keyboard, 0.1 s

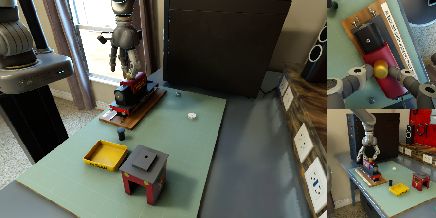R -136 264 666, 0 100 0, -60 0 80, 25, tips 0 -26 176, 30 94 176, 0 22 178, -30 95 177. Base. Camera 456, 1 55 83, 100 -2 0

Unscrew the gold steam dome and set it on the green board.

> r3 e10 z5 thumb 0 -1 0 middle 0 1 0
